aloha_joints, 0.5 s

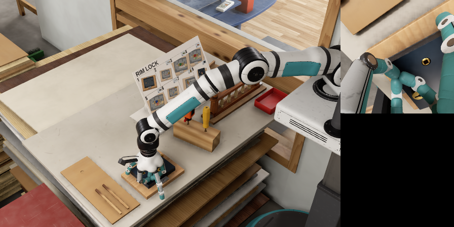R joints -60 74 52 0 54 147, 413 611 46, 0 0 -100, 6 -100 0, 3, tips 0 -7 133, 89 -29 145, 7 8 133, -6 7 132, -89 -29 145. Torso joints 885. Base. Camera -427 1341 1303, 54 -54 -64, -71 -71 0
[-1.047, 1.285, 0.902, -0.001, 0.951, 2.562, 0.02, 0.000, -0.007, 0.133, 0.089, -0.029, 0.145, 0.007, 0.008, 0.133, -0.006, 0.007, 0.132, -0.089, -0.029, 0.145, 0.885, 0.000, 0.000, 0.000]

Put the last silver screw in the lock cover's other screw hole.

[-1.050, 1.296, 0.877, -0.001, 0.964, 2.566, 0.00, 0.000, -0.005, 0.131, 0.089, -0.029, 0.145, 0.004, 0.005, 0.130, -0.003, 0.005, 0.130, -0.090, -0.029, 0.145, 0.885, 0.000, 0.000, 0.000]
